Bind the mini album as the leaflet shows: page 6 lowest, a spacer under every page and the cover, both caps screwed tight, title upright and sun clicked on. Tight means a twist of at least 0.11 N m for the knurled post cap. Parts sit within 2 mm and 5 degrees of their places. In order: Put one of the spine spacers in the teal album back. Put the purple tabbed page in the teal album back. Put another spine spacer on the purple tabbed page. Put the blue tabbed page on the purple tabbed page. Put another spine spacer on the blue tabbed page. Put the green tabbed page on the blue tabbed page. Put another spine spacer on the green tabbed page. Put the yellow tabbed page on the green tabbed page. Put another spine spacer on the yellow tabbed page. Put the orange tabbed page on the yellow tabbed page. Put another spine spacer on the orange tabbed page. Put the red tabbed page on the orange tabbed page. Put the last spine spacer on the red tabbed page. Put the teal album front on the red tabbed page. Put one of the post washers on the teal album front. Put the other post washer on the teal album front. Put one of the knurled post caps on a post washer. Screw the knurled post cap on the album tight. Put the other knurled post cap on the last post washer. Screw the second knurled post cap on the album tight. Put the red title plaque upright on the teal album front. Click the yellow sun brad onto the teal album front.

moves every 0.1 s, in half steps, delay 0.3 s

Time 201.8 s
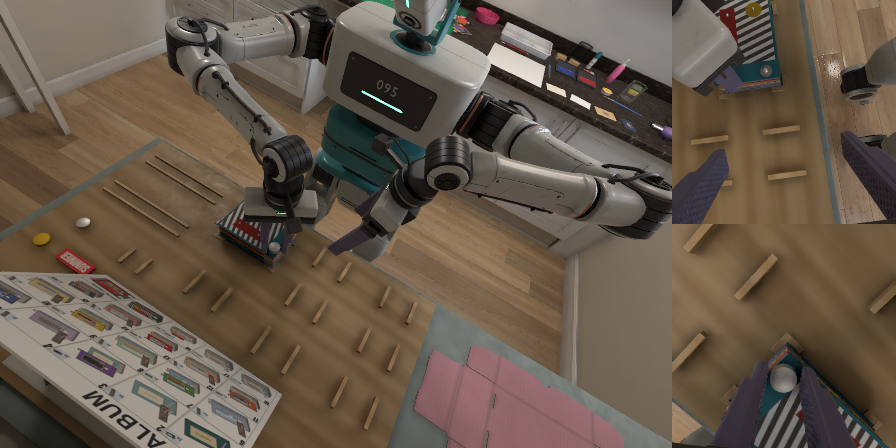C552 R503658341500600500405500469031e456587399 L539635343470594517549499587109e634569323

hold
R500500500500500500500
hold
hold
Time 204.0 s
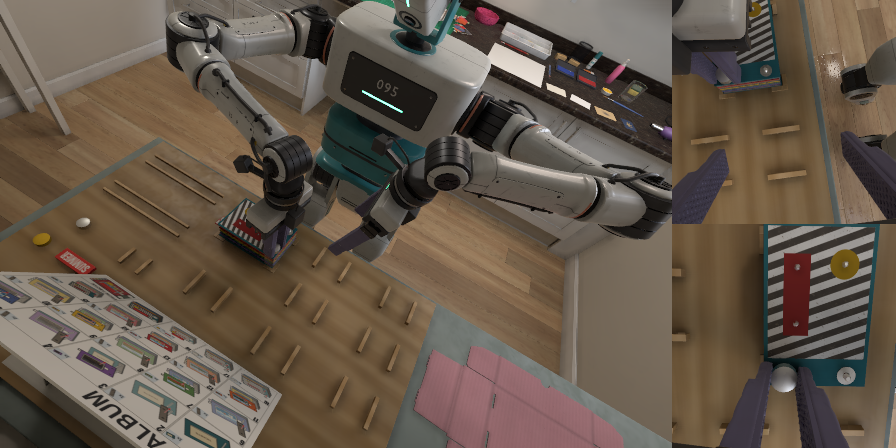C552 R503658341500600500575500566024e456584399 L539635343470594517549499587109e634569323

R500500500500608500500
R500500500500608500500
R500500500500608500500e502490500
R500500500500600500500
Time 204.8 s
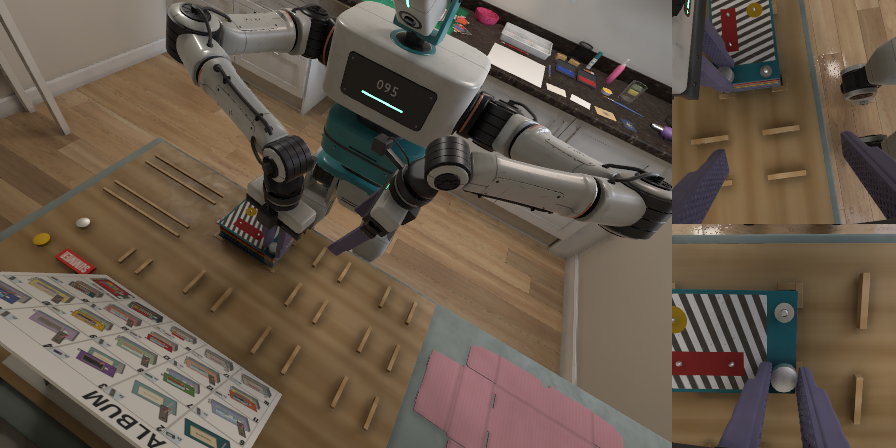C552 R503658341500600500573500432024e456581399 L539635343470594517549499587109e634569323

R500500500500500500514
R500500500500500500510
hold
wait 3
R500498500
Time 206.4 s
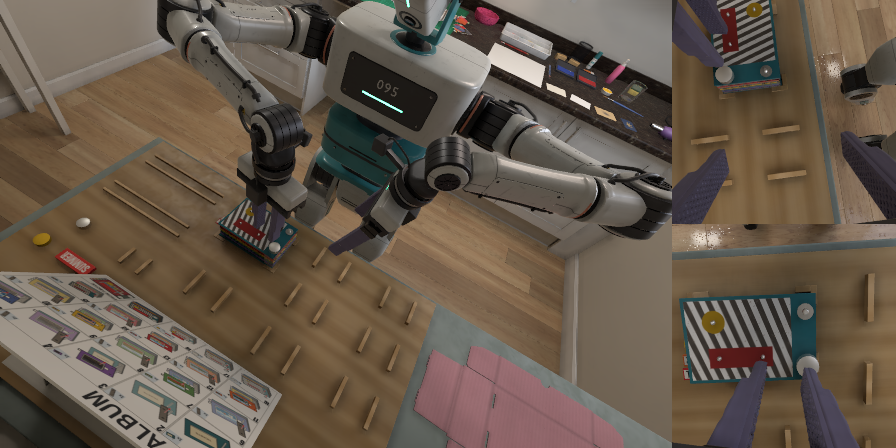C552 R494647348500600499578500437035e447576411 L539635343470594517549499587109e634569323

R416502564502476502500
R419502566502476502500
R419502566500478500500e476506592
R417502566500478500500
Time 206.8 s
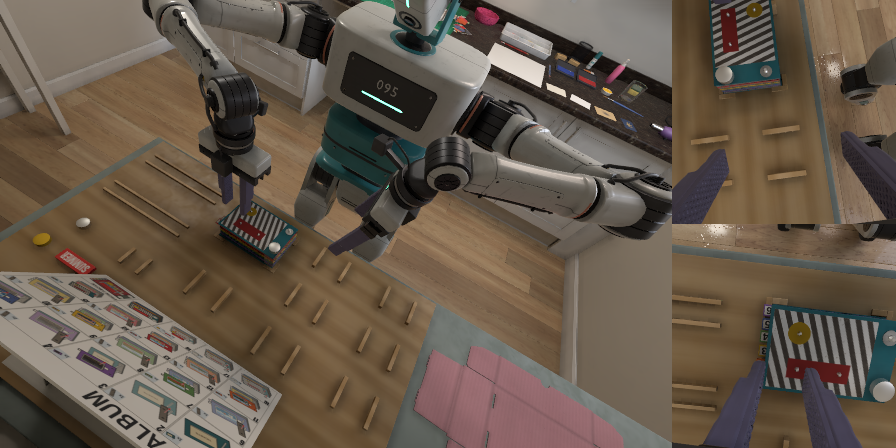C552 R478648361500600499587500450037e439578426 L539635343470594517549499587109e634569323

R416502564502476500500
R416504564502476502500
R416502564502478502500
R419502566502478502500
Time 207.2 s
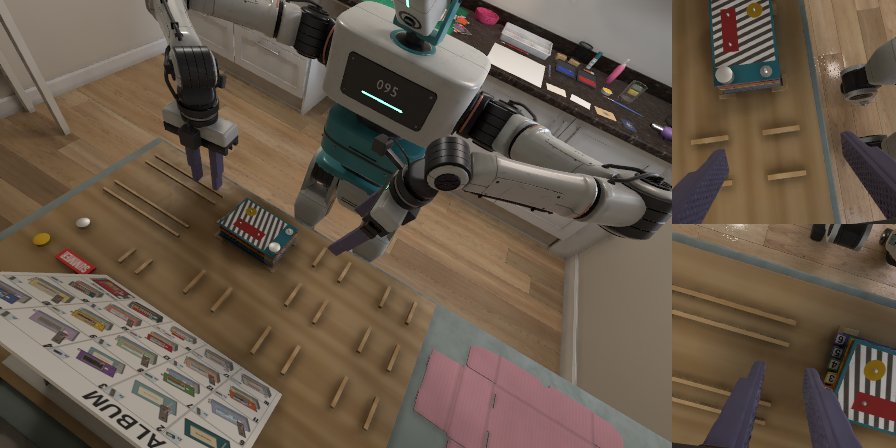C552 R460648376500600499594499466037e433581447 L539635343470594517549499587109e634569323

R416502564500478502500
R416502564500476502500
R417502566500476502500
R416502564500476502500
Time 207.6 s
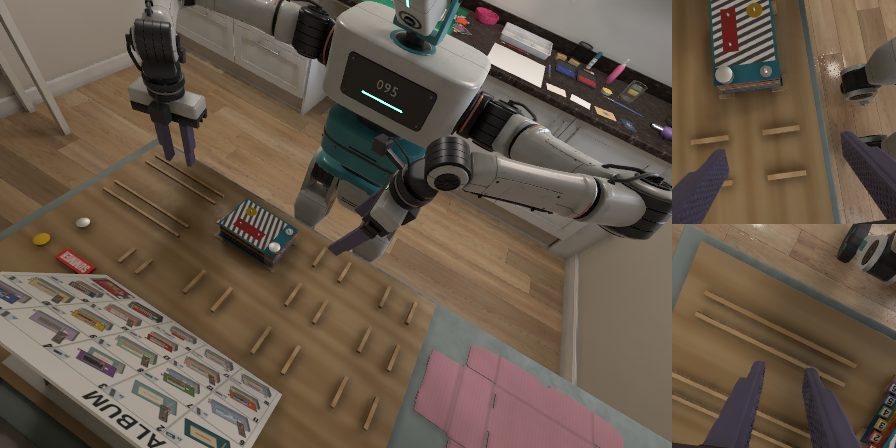C552 R440649392500600500599500485037e434586469 L539635343470594517549499587109e634569323

R416502564502476500500
R416502564502478500500
R418502564500478502500
R418502564500478502500
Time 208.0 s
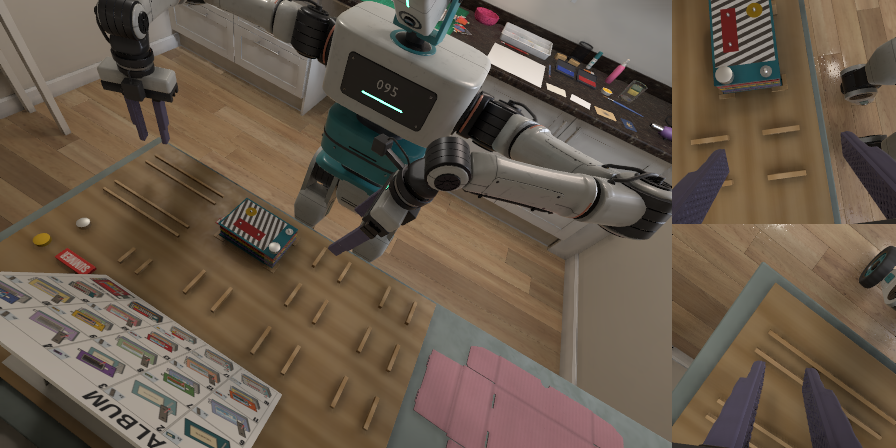C552 R424649404500600499600500501037e436589479 L539635343470594517549499587109e634569323

R424502561502478502500
R438502548502482502500
R456500535500488502500
R477500518500494502500
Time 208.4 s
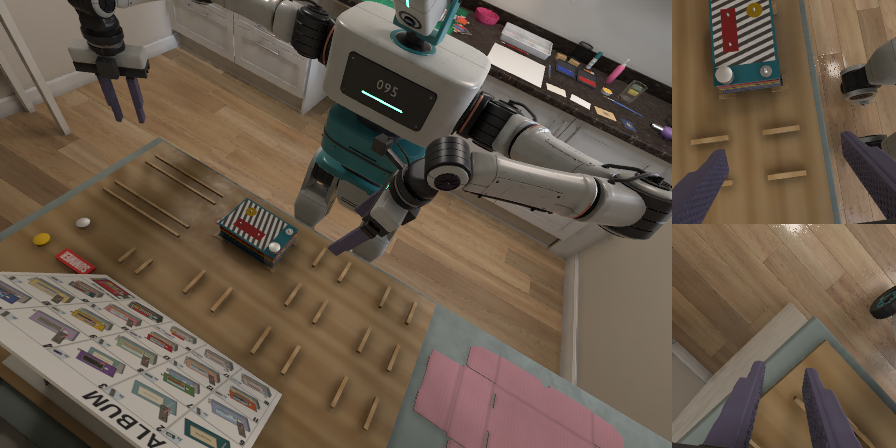C552 R406649419500600500598500517037e439591486 L539635343470594517549499587109e634569323

hold
hold
hold
hold
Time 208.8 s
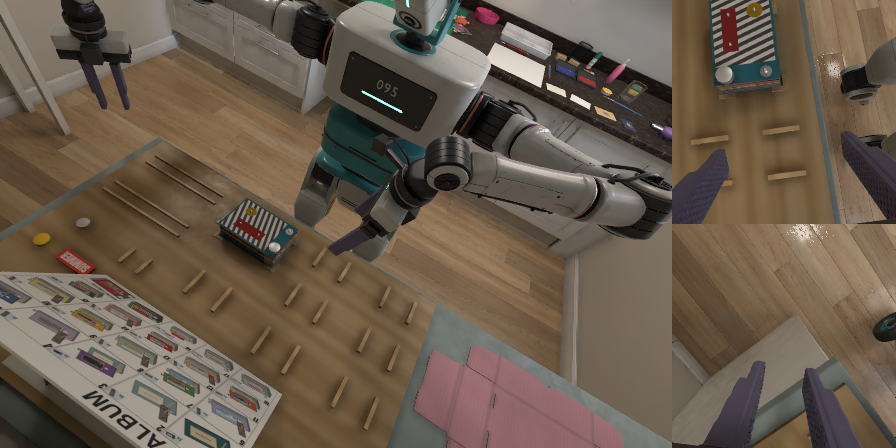C552 R396650427500600500596500527037e440591487 L539635343470594517549499587109e634569323

hold
B500500503
B500500513
B500500528
R501500496 L502500498 B500500542
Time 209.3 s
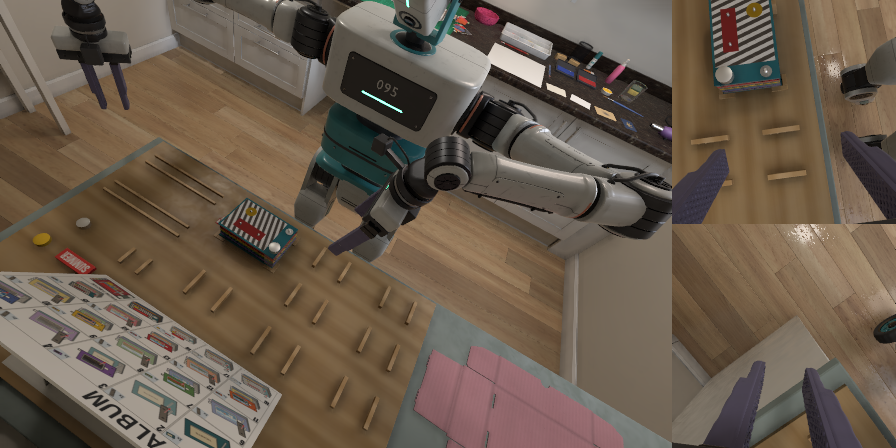C552 R396650427500600501596500527037e440591487 L539635343470594517549499587109e634569323

R501498496500498500500 B500500554
L502500500 B500500563
R500500500 B500500569
R502500498 B500500572
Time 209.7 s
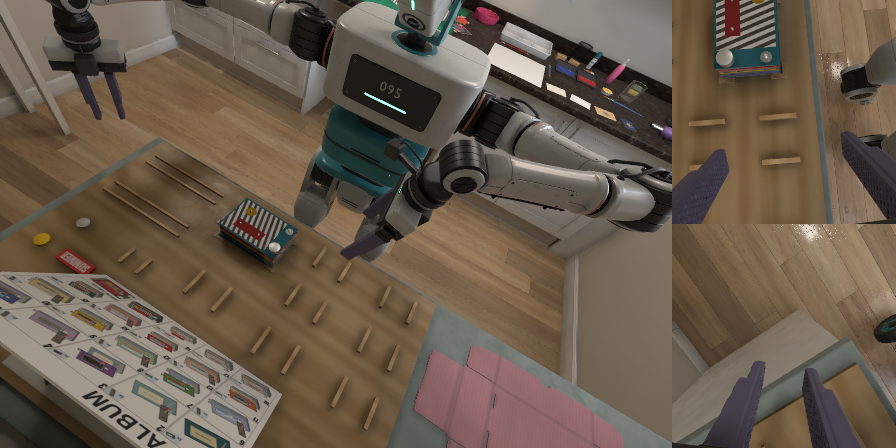C552 R398650410500600500593500536037e434591471 L548635340469594514540499592109e647569332

B500500572
R500500500 B500500569
B500500563
B500500553
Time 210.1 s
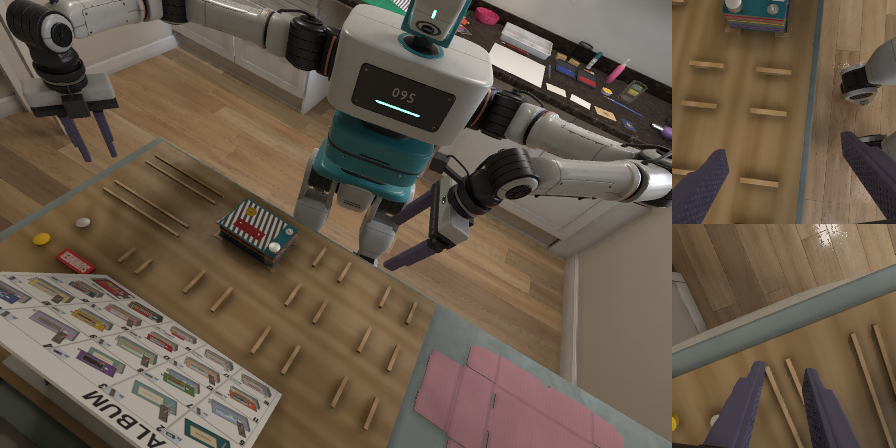C552 R407650374500600500583500556037e430591441 L568635338466594507520499598109e667569351

R498500502 B500500541
B500500528
R498500502 B500500514
R498500502 L498500500
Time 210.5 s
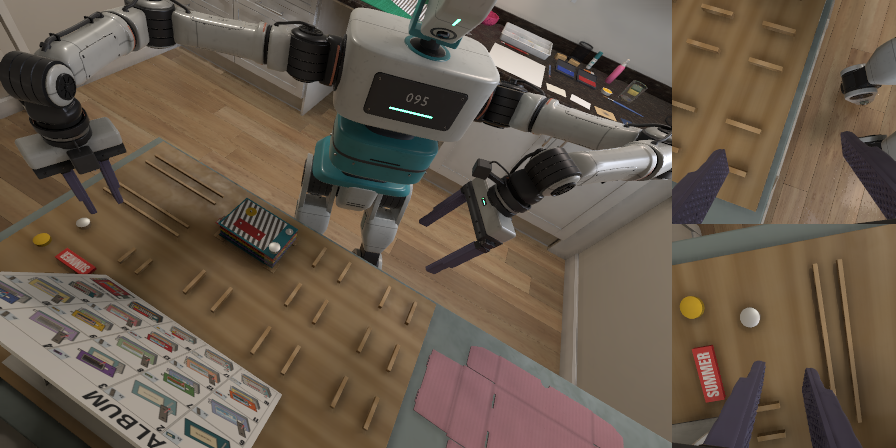C552 R421650347500600501572500569037e431591419 L586635340465594501502499600109e680569369

hold
hold
R500500500
hold
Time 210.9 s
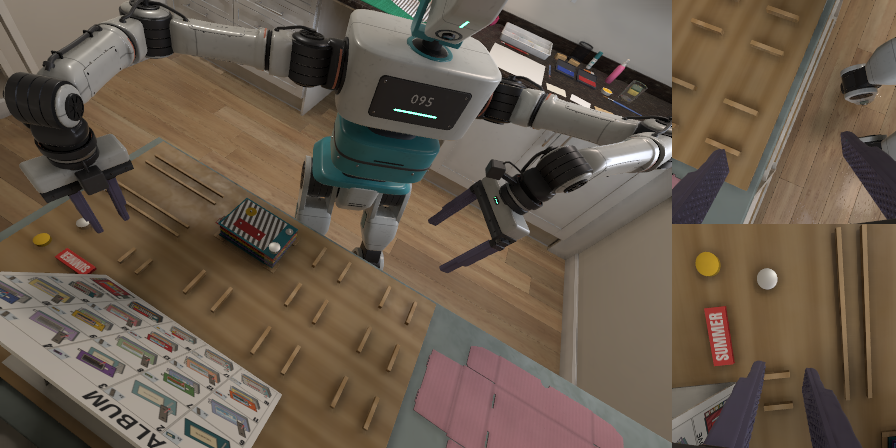C552 R424650341499600500569500572037e431591416 L589635341465594500498499600109e681569371

hold
R483510507
R462520515
R445528522
R436534526
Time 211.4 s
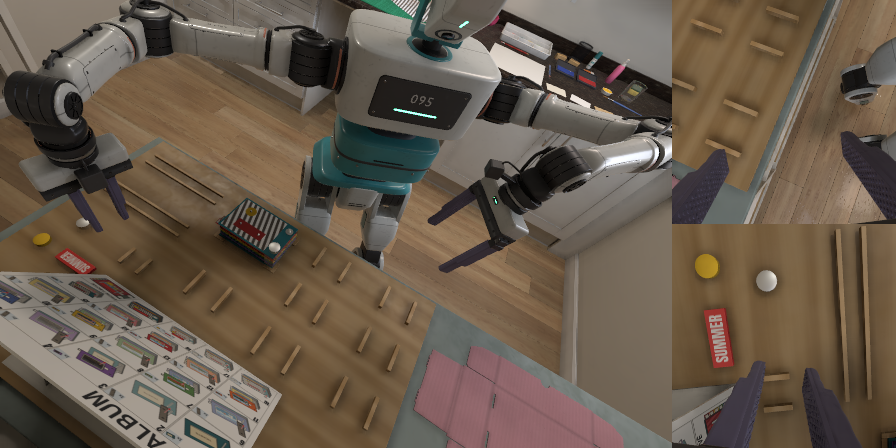C552 R424650342500600500569500572037e431591416 L589635341465594500498499600109e681569371

R432536527
R436534526
R451524519498502500500
R466516514
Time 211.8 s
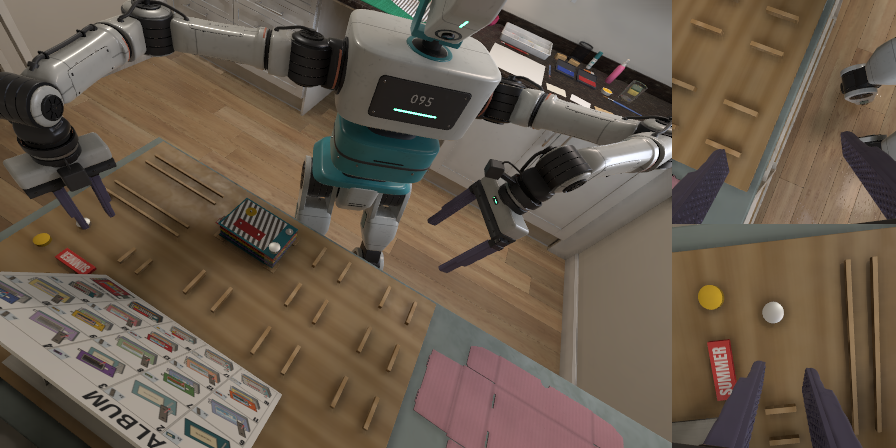C552 R413655346500600500569500572037e431592419 L589635341465594500498499600109e681569371

R483508507
hold
hold
R500520500
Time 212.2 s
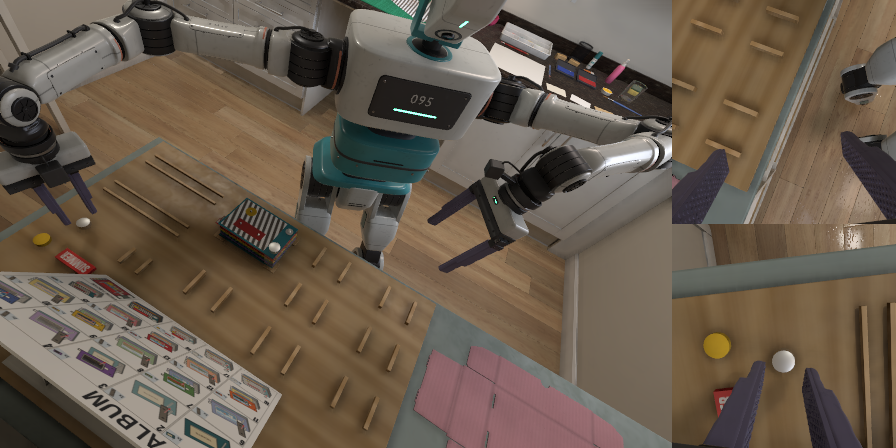C552 R402661351500600500570500571037e431592420 L589635341465594500498499600109e681569371

R500538500
R500540500
R500532500
R500518500
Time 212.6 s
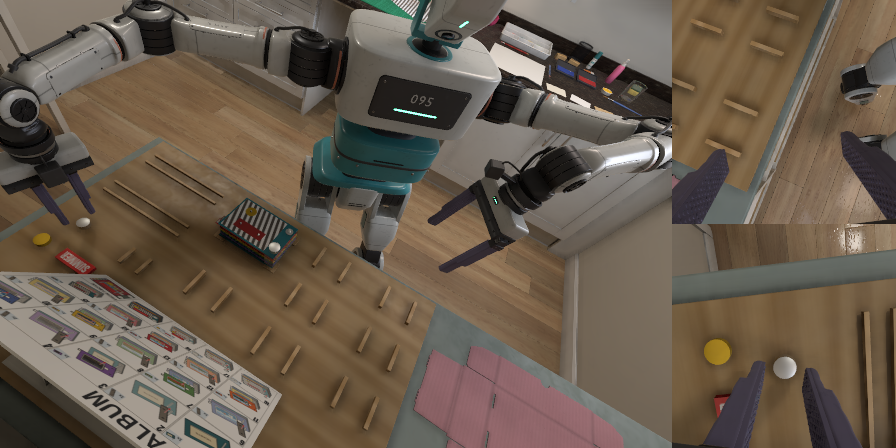C552 R402664351500600500570500571037e431592420 L589635341465594500498499600109e681569371

R500506500500500500500
hold
R500500500500500500463
hold
